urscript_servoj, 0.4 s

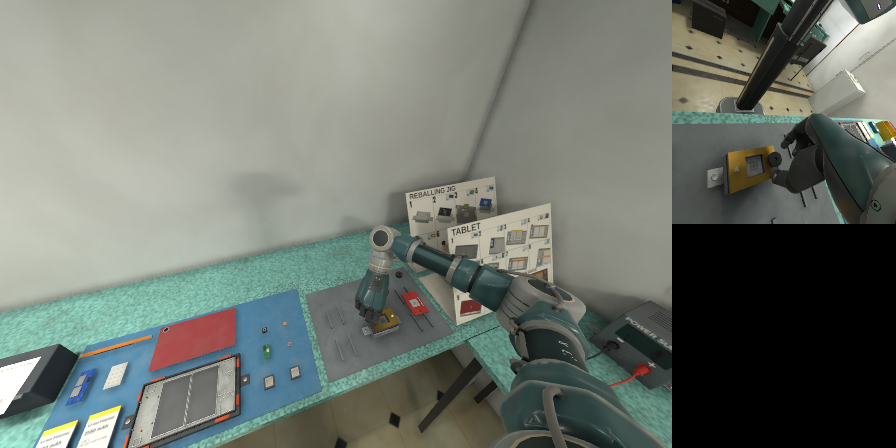R joints 48 58 -57 89 105 -100 -111, 421 -264 68, -1 3 -100, -74 67 3, 20, tips 15 23 124, 15 71 125, 6 43 74, -10 40 67, -21 39 59. Torso joints 769. Base. Camera 135 -37 652, 75 -29 -60, -37 -93 0
servoj([0.8346, 1.0110, -0.9885, 1.5502, 1.8318, -1.7411, -1.9380])
rq_move(203)
set_thumb([0.015, 0.023, 0.124])
set_index([0.015, 0.071, 0.125])
set_middle([0.006, 0.043, 0.074])
set_ring([-0.010, 0.040, 0.067])
set_little([-0.021, 0.039, 0.059])
set_torso([0.769])
set_base([0.000, 0.000, 0.0000])

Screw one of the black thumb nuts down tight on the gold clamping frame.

servoj([0.8607, 0.9516, -1.0300, 1.5108, 1.7537, -1.8379, -2.0897])
set_base([0.000, 0.000, -0.0002])
